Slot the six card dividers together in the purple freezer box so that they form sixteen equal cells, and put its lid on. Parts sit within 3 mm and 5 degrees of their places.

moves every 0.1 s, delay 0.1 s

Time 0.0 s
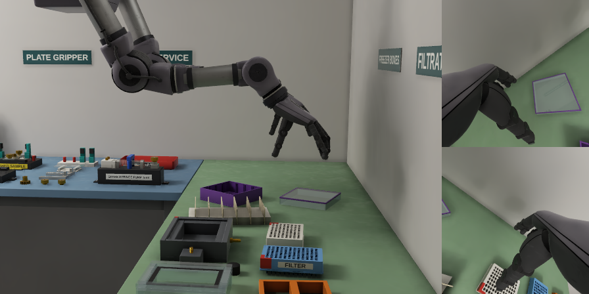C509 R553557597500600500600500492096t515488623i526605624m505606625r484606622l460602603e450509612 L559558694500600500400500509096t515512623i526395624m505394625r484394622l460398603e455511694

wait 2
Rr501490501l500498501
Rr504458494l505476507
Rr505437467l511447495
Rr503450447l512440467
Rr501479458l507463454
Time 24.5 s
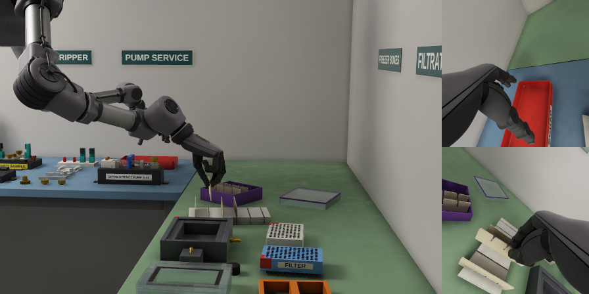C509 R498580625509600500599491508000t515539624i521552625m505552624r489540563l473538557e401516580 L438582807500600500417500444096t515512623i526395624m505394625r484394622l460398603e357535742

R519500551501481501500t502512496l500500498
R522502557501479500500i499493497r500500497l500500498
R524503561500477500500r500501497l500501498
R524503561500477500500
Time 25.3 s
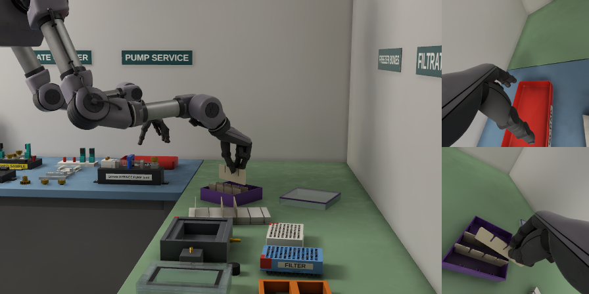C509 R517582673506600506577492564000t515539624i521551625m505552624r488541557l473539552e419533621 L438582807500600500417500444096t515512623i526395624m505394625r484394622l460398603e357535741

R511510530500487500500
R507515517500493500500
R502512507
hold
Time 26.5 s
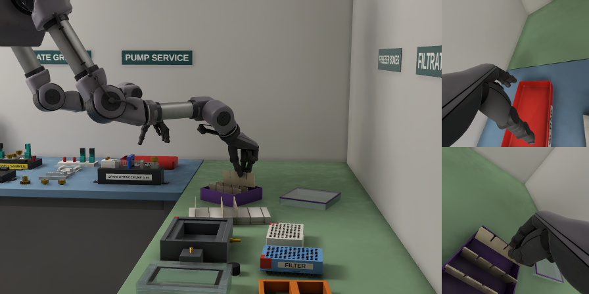C509 R521588685509600502565493576000t515539624i521551625m505552624r488542556l472540551e427532639 L438582807500600500417500444096t515512623i526395624m505394625r484394622l460398603e357535742

R500505500502500502500
R502506498504500504500
R503509497503500504500
R502512499
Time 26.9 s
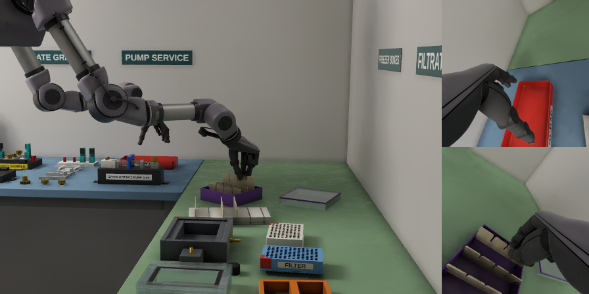C509 R521591685505600505565493575000t515539624i521551625m505552625r488542556l472540551e428531639 L438582807500600500417500444096t515512623i526395624m505394625r484394622l460398603e357535742

R500512500
R499512500
R500509500
R501506500501500500500
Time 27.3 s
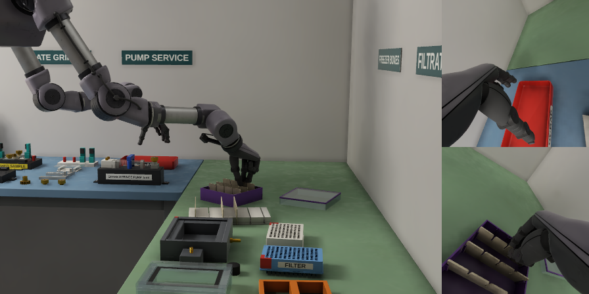C509 R521596685504600506565493575000t515539624i521552625m505552625r488542556l472540551e430530641 L438582807500600500417500444096t515512623i526395624m505394625r484394622l460398603e357535742

hold
R500501499
hold
hold
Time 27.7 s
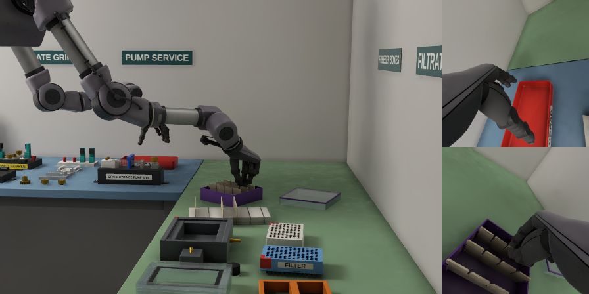C509 R521597685504600507565492575000t515539624i521552625m505552624r488542556l472540551e430530641 L438582807500600500417500444096t515512623i526395624m505394625r484394622l460398603e357535742

R499500500t501506498i500496499m500498499
R500499500t500501500i500499500m500499500
R500497500t500499500i500501500m500501500
R500493500
R500487500t500500499i500501500m500501500
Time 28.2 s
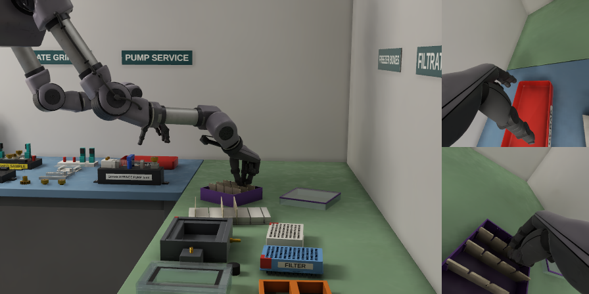C509 R521597685504600507565492575000t515538624i521552625m505552625r488542556l472540551e430530641 L438582807500600500417500444096t515512623i526395624m505394625r484394622l460398603e357535742

R500481499500501500500t500499500i500501500m500502500
R499478494500502500500t500495500i500505500m500505500
R498479487500505500500t500495500i501507500m500507500r500499505l500499504
R498488474500510500500r500498506
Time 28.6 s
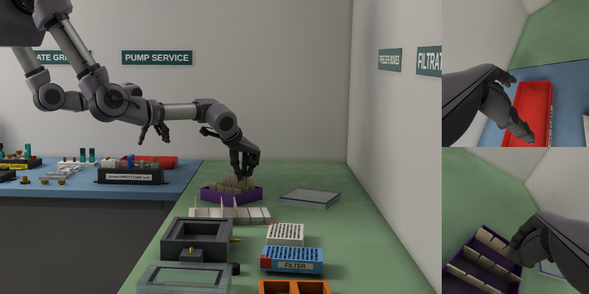C509 R521589684504600507566492574004t515536624i521554625m505555625r488542556l472540551e428531637 L438582807500600500417500444096t515512623i526395624m505394625r484394622l460398603e357535742

R497497462500514500500t500499500r500498506l500499505
R495501450500518500500r500499505l500499504
R494502443500521499500l500499504
R494502442499522499500
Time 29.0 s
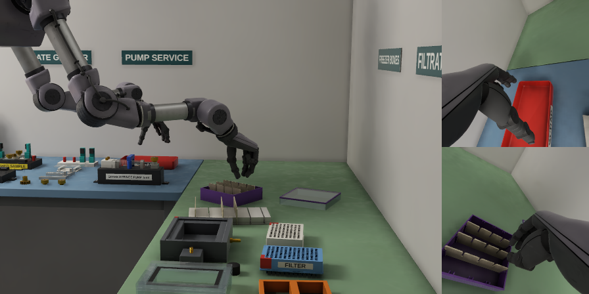C509 R520586668505600505580493560013t515532624i522560625m505560625r489540564l473538557e422532624 L438582807500600500417500444096t515512623i526395624m505394625r484394622l460398603e357535742

R494502442499523500500r500500501
R495502441500523499500
R495502442500522499500
R495502448500520499500
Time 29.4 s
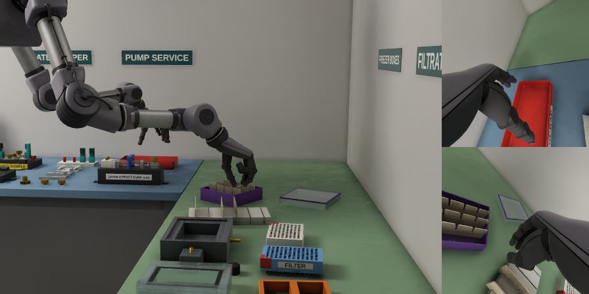C509 R517587643508600503595492531013t515533624i522560625m505561625r489540566l473538560e415530606 L438582807500600500417500444096t515512623i526395624m505394625r484394622l460398603e357535742

R496503457500517500500
R497509471500512500500
R498513483499507500500
R499510493
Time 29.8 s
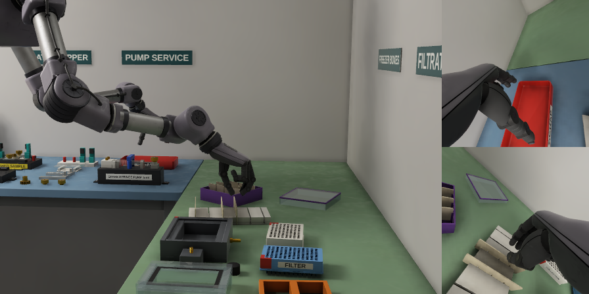C509 R516589624509600501599491506013t515533624i522560625m505561625r489540566l473538560e411525596 L438582807500600500417500444096t515512623i526395624m505394625r484394622l460398603e357535742

hold
hold
hold
hold
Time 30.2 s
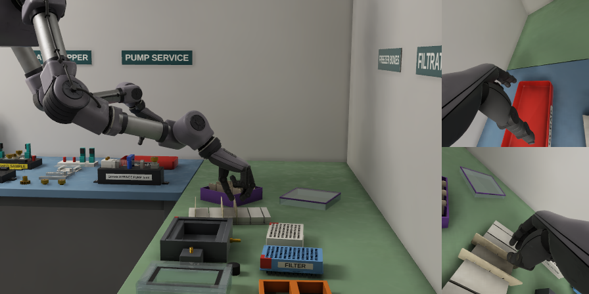C509 R515591623508600500600492504013t515533624i522560625m505561625r489540566l473538560e411526597 L438582807500600500417500444096t515512623i526395624m505394625r484394622l460398603e357535742

hold
R499509500
R498517500
R498514501501500500500
hold
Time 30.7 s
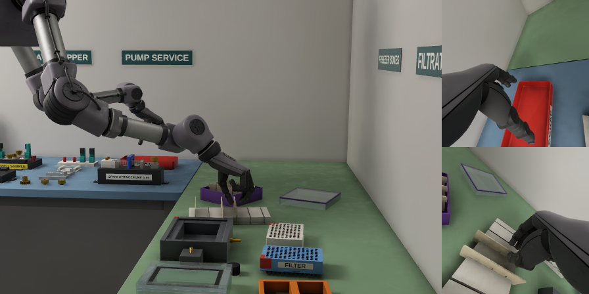C509 R515595623508600500600492504013t515533624i522560625m505561625r489540566l473538560e411527599 L438582807500600500417500444096t515512623i526395624m505394625r484394622l460398603e357535742

hold
hold
Ri500499500m500499500
R500501500t500504500i500495500m500496500
hold
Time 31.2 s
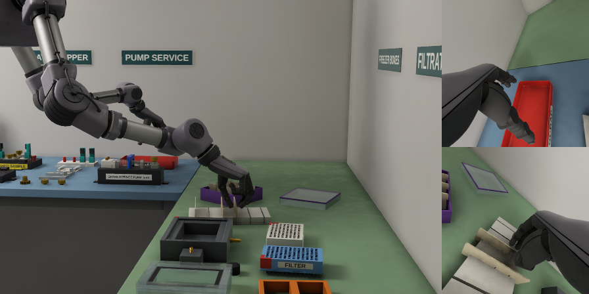C509 R515596623509600501600491504013t515533624i522560625m505560625r489540566l473538560e411528600 L438582807500600500417500444096t515512623i526395624m505394625r484394622l460398603e357535742

Ri500495500m500496500
R500500500t500503500i500495500m500496500
R500498500t500503500i500495500m500496500
R500486500t500503501m500496501
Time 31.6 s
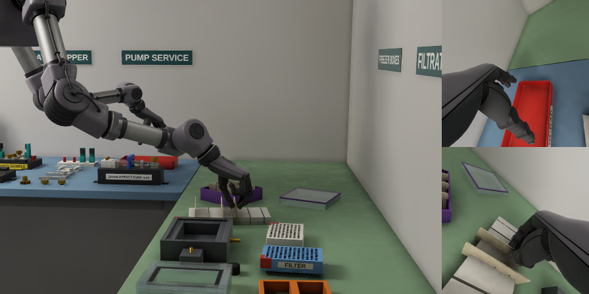C509 R515596623509600501600491504003t515537624i521554626m505555625r489540566l473538560e411528600 L438582807500600500417500444096t515512623i526395624m505394625r484394622l460398603e357535742

R500472500i500499499m500496500
R500463501t501504499i500497499m500499499
R498463506500502500500t501510496i500494498m500497497r500501498l500500497
R496473520500507500500t502514494i499492497m500496497r500500497
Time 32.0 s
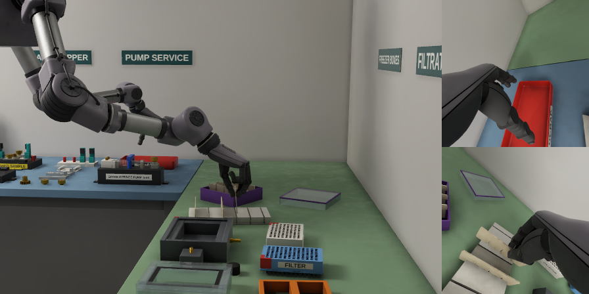C509 R515586623509600501600491504000t515538625i521553625m505552626r489540566l473538560e411524594 L438582807500600500417500444096t515512623i526395624m505394625r484394622l460398603e357535742

R494487535500512500500m500495497r500500497
R492497550501517500500t502513495i499491497m500494497r500500497l500500498
R490500558500520500500r500500497l500500498
R490501562500522500500m500494498r500500497l500500498
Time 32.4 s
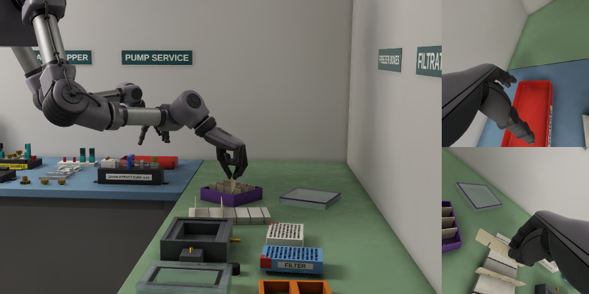C509 R512579636509600500599491487000t515539624i521552625m505552624r489540562l473538556e409530604 L438582807500600500417500444096t515512623i526395624m505394625r484394622l460398603e357535742

R490501563500522500500m500495498r500501497l500500498
R490501564500522500500
R490501562500522500500t502514495r500501498l500501498
R491501555500519500500
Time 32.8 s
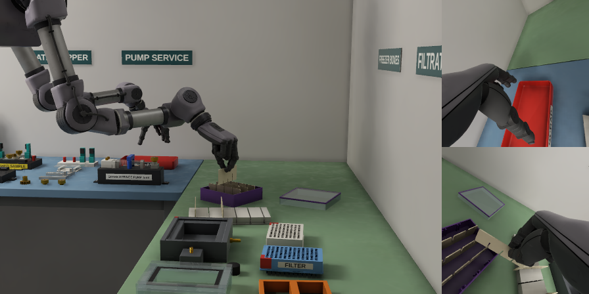C509 R508579662509600497590491456000t515539624i521551626m505551625r488541558l473538554e407540640 L438582807500600500417500444096t515512623i526395624m505394625r484394622l460398603e357535741

R492503545500515500500r500501498l500501498
R494510531500511500500
R497515517500506501500
R499511506r500501499l500501499
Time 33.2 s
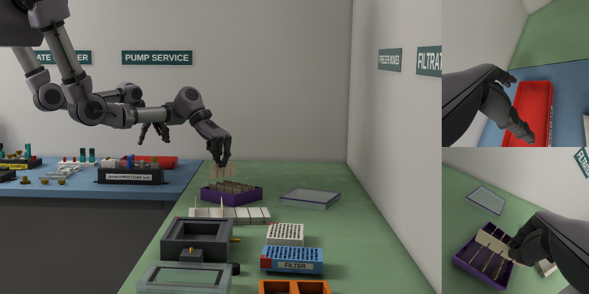C509 R505581682508600495577491436000t515539624i521551626m505551625r488542556l473539552e409536663 L438582807500600500417500444096t515512623i526395624m505394625r484394622l460398603e357535741

hold
R500501500
hold
hold
hold
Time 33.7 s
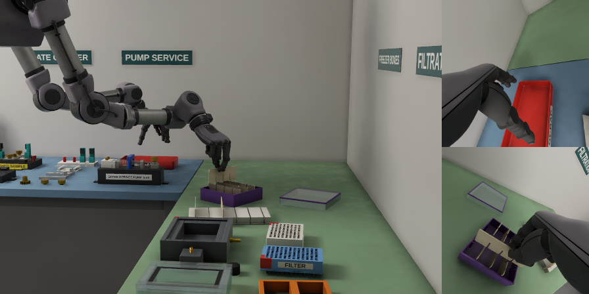C509 R504584684507600495576492435000t515539624i521551626m505551625r488543555l472540551e409536665 L438582807500600500417500444096t515512623i526395624m505394625r484394622l460398603e357535742

R501500498503501497500
R501501497505502495500
R500502497503501496500
R500502500
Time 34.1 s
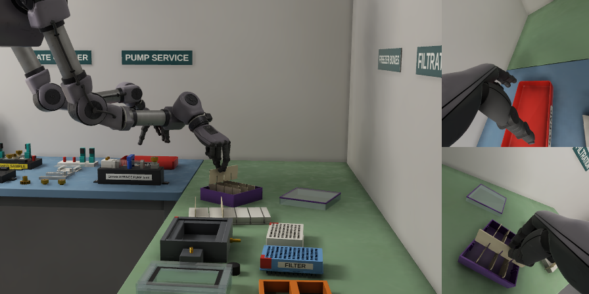C509 R505584683511599499574491433000t515539624i521551626m505551625r488543555l472540551e408536663 L438582807500600500417500444096t515512623i526395624m505394625r484394622l460398603e357535742

R501503501
R500504500
R500506499
R500508500
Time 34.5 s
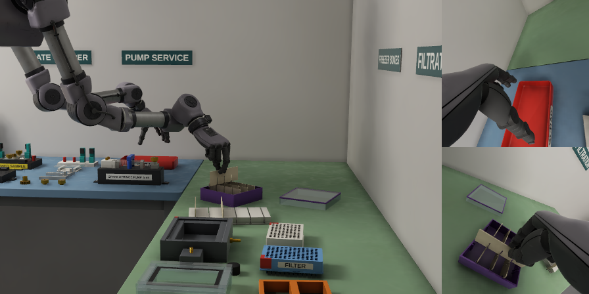C509 R505586683512599499574491434000t515539624i521551626m505551625r488543555l472540551e408537663 L438582807500600500417500444096t515512623i526395624m505394625r484394622l460398603e357535742

R500509501
R500510500
R500513500
R500514500
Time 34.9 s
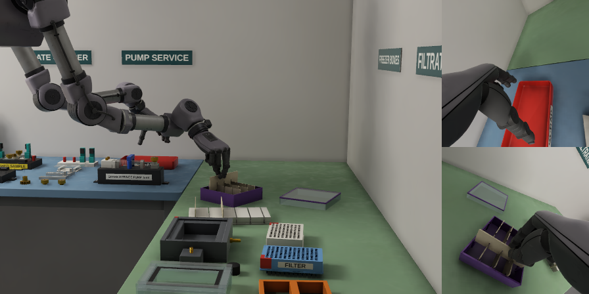C509 R505590683512599499574491434000t515539624i521551626m505551625r488543555l472540551e408537663 L438582807500600500417500444096t515512623i526395624m505394625r484394622l460398603e357535742

R500513500
R500512500
R500510500
R500507500
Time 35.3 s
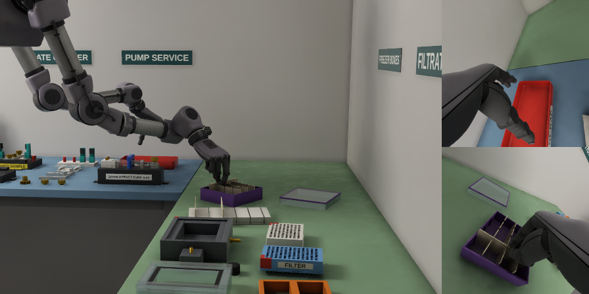C509 R505595683512599499574491434000t515539624i521551626m505551625r488543555l472540551e409536663 L438582807500600500417500444096t515512623i526395624m505394625r484394622l460398603e357535742

Rt501514495m500496498
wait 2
R500500499t501507498i500496498m500498499
R500499499t501500500i500499500m500499500
R500497500t500499500i500501500m500501500
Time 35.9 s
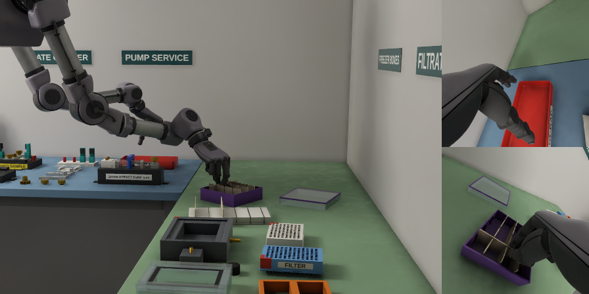C509 R505596683512599499574491434000t514539624i521551626m505552625r488543555l472540551e409536663 L438582807500600500417500444096t515512623i526395624m505394625r484394622l460398603e357535742

R500494500
R500488500t500500499i500501500m500501500
R500481499t500500499i501506501m500502500
R500478495500498500500t500497499i500503498m500506500r500500501
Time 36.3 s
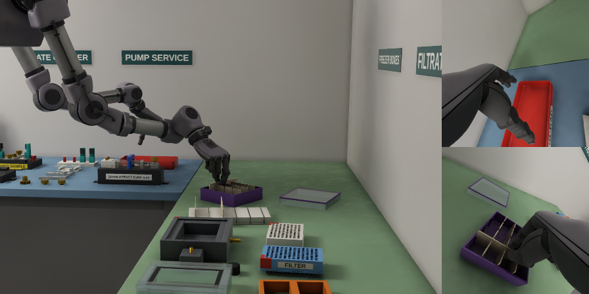C509 R505593683512599499574491434001t514536624i521550625m505553625r488543555l472540551e409536662 L438582807500600500417500444096t515512623i526395624m505394625r484394622l460398603e357535742

R500479488500496500500t500494500i501513500m500507500r500498505l500499504
R501488474499491500500t501495501i501510499r500497506
R501497461498487501500t501498500r500498507l500499504
R501501450498482501500t500502500i500501500m500501500r500499505l500499505
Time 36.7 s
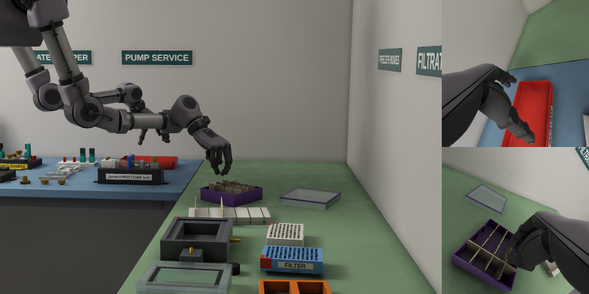C509 R505586678512599500579490439014t515531624i522560625m505559625r488541560l473539554e406539657 L438582807500600500417500444096t515512623i526395624m505394625r484394622l460398603e357535742

R501502444498480501500m500501500r500500504
R501503440498479501500l500499503
R501502442499479500500
R501502441498479500500l500500501
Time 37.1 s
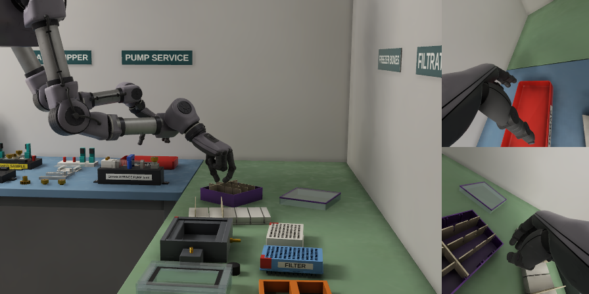C509 R505587655510599500593490464013t515533624i522561625m505561625r489540565l473538559e403540630 L438582807500600500417500444096t515512623i526395624m505394625r484394622l460398603e357535742

R501502441498479501500
R501502448498481501500
R501502457499484501500
R500509471500490501500
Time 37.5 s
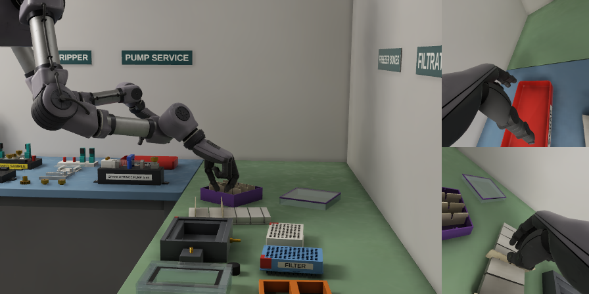C509 R506587631510600500599490493013t515533624i522561625m505561625r489540566l473538559e403529598 L438582807500600500417500444096t515512623i526395624m505394625r484394622l460398603e357535742

R501513484500495500500
R500510494
hold
hold
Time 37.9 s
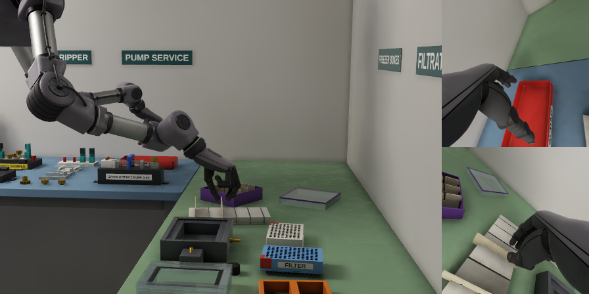C509 R506591622509600501600491504013t515533624i522561625m505561625r489540566l473538559e404524591 L438582807500600500417500444096t515512623i526395624m505394625r484394622l460398603e357535742

hold
hold
hold
R500509500
R500516501500499500500
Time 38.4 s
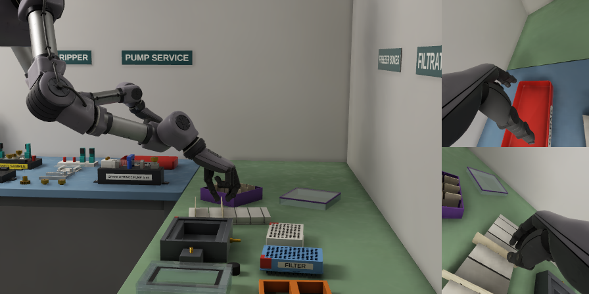C509 R506591622509600501600491504013t515533624i522561625m505561625r489540566l473538559e404524591 L438582807500600500417500444096t515512623i526395624m505394625r484394622l460398603e357535742

R500513501
hold
hold
hold
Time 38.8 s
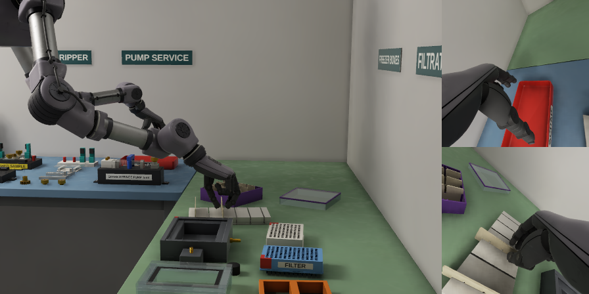C509 R506596622509600501599491505013t515533624i522561625m505561625r489540566l473538559e404526594 L438582807500600500417500444096t515512623i526395624m505394625r484394622l460398603e357535742

R500500501t500501500i500499500m500499500
R500501500t500504500i500496500m500496500
Ri500496500
Rt500504500i500495500m500495500
Rt500504500i500495500m500495500
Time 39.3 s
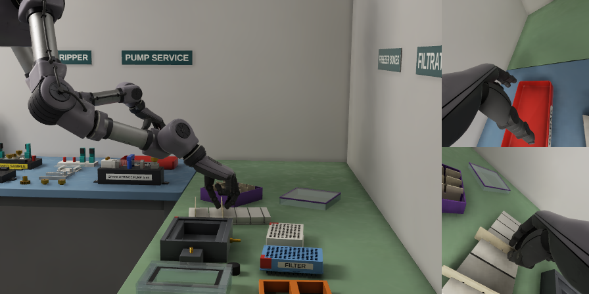C509 R506596622509600501599491505007t515536624i521558625m505558625r489540566l473538559e404526594 L438582807500600500417500444096t515512623i526395624m505394625r484394622l460398603e357535742

R500497500i500495500m500495500
R500484500t500504500i500495500m500495500
R500469501500501500500t501502499i500499499m500499499
R501461504500502500500t501508497i500497498m500498498r500500499l500500499
